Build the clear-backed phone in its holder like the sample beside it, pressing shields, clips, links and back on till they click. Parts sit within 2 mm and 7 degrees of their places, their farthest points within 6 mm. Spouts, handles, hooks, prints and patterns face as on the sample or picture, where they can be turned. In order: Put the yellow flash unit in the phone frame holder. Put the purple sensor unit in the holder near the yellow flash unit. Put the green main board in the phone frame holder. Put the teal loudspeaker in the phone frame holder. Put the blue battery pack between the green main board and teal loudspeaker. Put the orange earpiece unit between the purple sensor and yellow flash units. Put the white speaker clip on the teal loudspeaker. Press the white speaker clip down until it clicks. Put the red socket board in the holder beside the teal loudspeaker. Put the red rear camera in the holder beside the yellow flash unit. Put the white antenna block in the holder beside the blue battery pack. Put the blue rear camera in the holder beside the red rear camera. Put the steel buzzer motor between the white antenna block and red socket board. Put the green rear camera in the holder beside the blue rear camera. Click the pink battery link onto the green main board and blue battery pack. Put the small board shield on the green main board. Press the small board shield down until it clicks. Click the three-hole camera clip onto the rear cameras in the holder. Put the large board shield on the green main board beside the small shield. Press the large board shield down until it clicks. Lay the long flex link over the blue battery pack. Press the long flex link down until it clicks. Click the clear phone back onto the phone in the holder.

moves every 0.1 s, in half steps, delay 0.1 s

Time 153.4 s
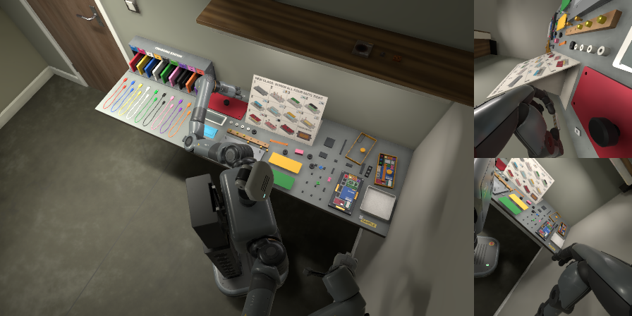C562 R560782290500597475550521584096t517487622i529606623m506607625r482607621e487772239 L473856542545573551416515552015t517476608i526433610m506456568r487458560e425828446

L530480399503546493500m500499498r500500498e489508471
L533482402501544492500m500499498e491506474
L536484403499544491500e492506476
L537484404500542493500
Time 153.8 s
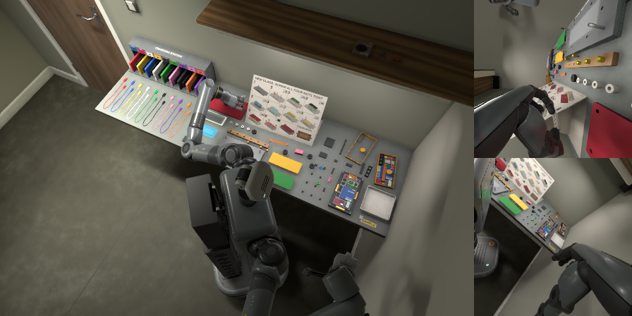C562 R560782290500597475550521584096t517487622i529606623m506607625r482607621e487772239 L480851519562569536438517576015t517476608i526434610m506455566r487458559e422830438

L538484406498542494500
L540486409498540494500
L544488411498538494500e498504487
L545488413498536494500e497502490
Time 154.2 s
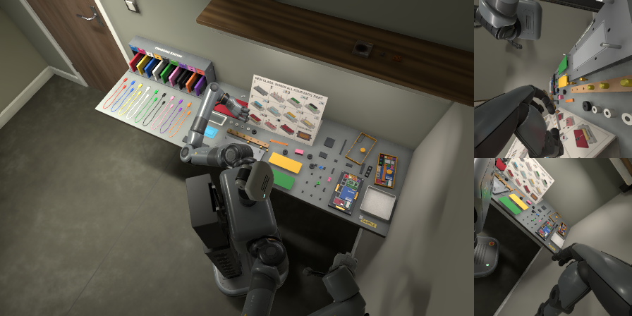C562 R560782290500597475550521584096t517487622i529606623m506607625r482607621e487772239 L488848499573566516463519591015t517476608i526434610m506455565r487458558e421832434

L547490414498534497500e500504493
L549492415498532497500e502508496
L552494418498530497500e506508501
L554494421498530497500e506508505
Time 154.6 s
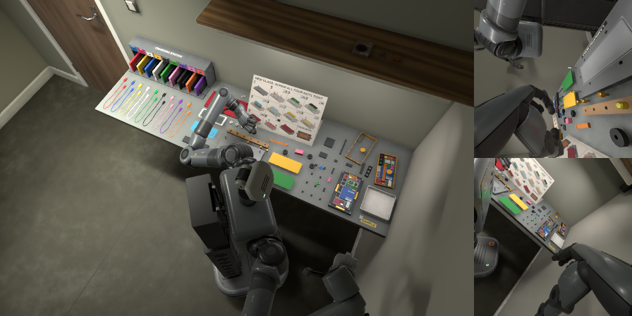C562 R560782290501597475550521584096t517487622i529606623m506607625r482607621e487772239 L499846480576564497487520597015t517476608i526434610m506455565r487458558e421833431

L556496424499528498500i500504498r500499500
L558500426499524498500t500498498
L560500427500522500500t500498499m500501501r500500501
L563502430500522500500t500499499i500503499m500501502r500501502
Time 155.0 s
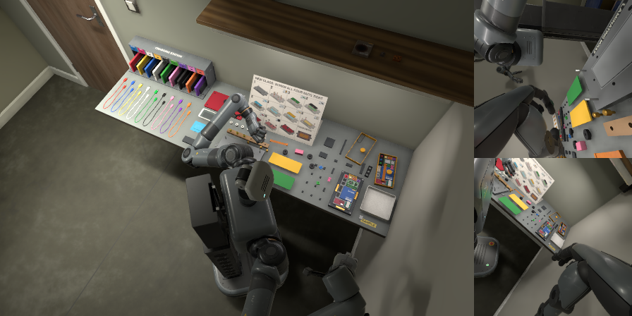C562 R560782290500597475550521584096t517487622i529606623m506607625r482607621e487772239 L511845463575563481507521598015t517476608i526434609m506455565r487458558e423835433

L565504433500520500500e521508532
L566504435500516500500m500500502
L567506436503514500500
L571508438503514500500t501498499i500504498
